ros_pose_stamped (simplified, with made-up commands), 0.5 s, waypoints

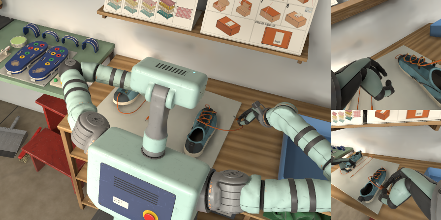R 427 -168 277, -24 67 -70, 97 9 -24, 0, tips 15 31 91, 16 45 92, 6 37 53. L 506 117 160, 2 -38 -93, -100 -4 0, 6, tips 15 -26 90, 15 -52 92, 6 -37 62. Base. Camera -447 -247 1123, 66 28 -70, 43 -90 5
right_pose: {position: {x: 0.4273, y: -0.1684, z: 0.2774}, orientation: {x: -0.654, y: -0.651, z: -0.165, w: 0.347}}
right_gripper: {position: 0.0000}
right_thumb: {thumb_x: 0.0149, thumb_y: 0.0307, thumb_z: 0.0905}
right_index: {index_x: 0.0157, index_y: 0.0448, index_z: 0.0917}
right_middle: {middle_x: 0.0056, middle_y: 0.0374, middle_z: 0.0535}
left_pose: {position: {x: 0.5059, y: 0.1175, z: 0.1599}, orientation: {x: 0.708, y: -0.679, z: 0.140, w: 0.132}}
left_gripper: {position: 0.0059}
left_thumb: {thumb_x: 0.0146, thumb_y: -0.0261, thumb_z: 0.0905}
left_index: {index_x: 0.0149, index_y: -0.0523, index_z: 0.0919}
left_middle: {middle_x: 0.0055, middle_y: -0.0369, middle_z: 0.0618}
base: {forward: 0.0000, left: 0.0000, turn_left: 0.000}

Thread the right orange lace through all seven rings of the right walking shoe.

right_pose: {position: {x: 0.4609, y: -0.1430, z: 0.1687}, orientation: {x: -0.673, y: -0.662, z: -0.095, w: 0.317}}
right_thumb: {thumb_x: 0.0170, thumb_y: 0.0466, thumb_z: 0.0805}
right_index: {index_x: 0.0190, index_y: 0.0309, index_z: 0.0816}
right_middle: {middle_x: 0.0055, middle_y: 0.0374, middle_z: 0.0542}
left_pose: {position: {x: 0.5080, y: 0.0694, z: 0.1465}, orientation: {x: 0.711, y: -0.690, z: 0.104, w: 0.087}}
left_gripper: {position: 0.0063}
left_thumb: {thumb_x: 0.0147, thumb_y: -0.0253, thumb_z: 0.0905}
left_index: {index_x: 0.0149, index_y: -0.0523, index_z: 0.0918}
left_middle: {middle_x: 0.0055, middle_y: -0.0369, middle_z: 0.0620}
base: {forward: -0.0001, left: 0.0001, turn_left: 0.000}
